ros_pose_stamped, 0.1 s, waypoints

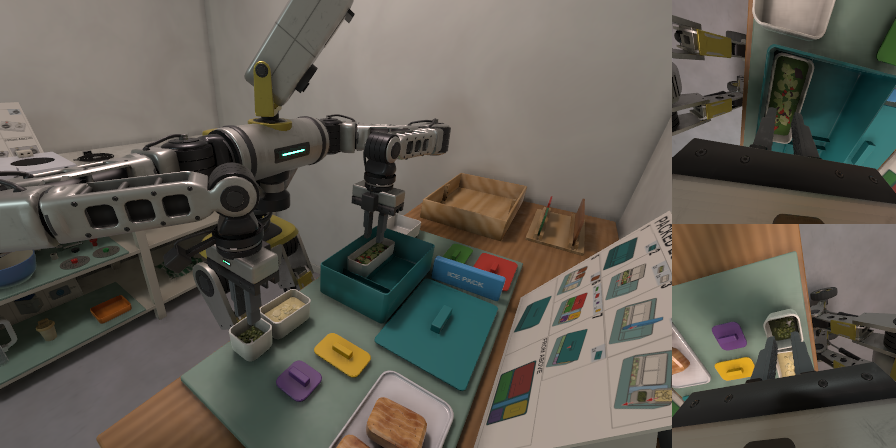R 276 -293 95, 0 0 -100, -100 2 0, 20. L 310 63 101, 0 0 -100, 100 -3 0, 23. Base. Camera 607 -533 449, -51 74 -44, 81 58 4
right_pose: {position: {x: 0.2758, y: -0.2928, z: 0.0948}, orientation: {x: -0.699, y: 0.715, z: 0.000, w: 0.000}}
right_gripper: {position: 0.0205}
left_pose: {position: {x: 0.3102, y: 0.0627, z: 0.1011}, orientation: {x: -0.717, y: -0.697, z: -0.002, w: 0.001}}
left_gripper: {position: 0.0227}
base: {forward: 0.0000, left: 0.0000, turn_left: 0.000}

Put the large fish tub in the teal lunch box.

right_pose: {position: {x: 0.2757, y: -0.2928, z: 0.0956}, orientation: {x: -0.699, y: 0.715, z: 0.002, w: 0.003}}
left_pose: {position: {x: 0.3086, y: 0.0906, z: 0.1308}, orientation: {x: -0.715, y: -0.699, z: 0.000, w: 0.003}}
left_gripper: {position: 0.0527}
